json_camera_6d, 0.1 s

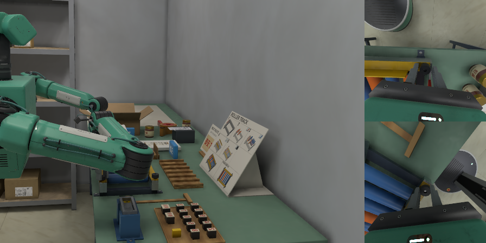R -297 202 1666, -4 98 19, -56 14 -82, 25. L -380 132 2023, -2 98 18, -8 -18 98, 36. Base. Camera 600, 3 -98 -19
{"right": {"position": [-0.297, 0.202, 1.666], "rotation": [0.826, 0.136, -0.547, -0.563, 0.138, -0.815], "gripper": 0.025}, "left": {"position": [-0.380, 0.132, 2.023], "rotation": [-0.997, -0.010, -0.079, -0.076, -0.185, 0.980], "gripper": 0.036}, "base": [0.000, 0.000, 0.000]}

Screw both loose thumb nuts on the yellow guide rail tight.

{"right": {"position": [-0.297, 0.202, 1.666], "rotation": [0.823, 0.136, -0.552, -0.567, 0.138, -0.812], "gripper": 0.000}, "left": {"position": [-0.379, 0.131, 2.023], "rotation": [-0.975, 0.017, -0.223, -0.223, -0.184, 0.957], "gripper": 0.036}, "base": [0.000, 0.000, 0.000]}
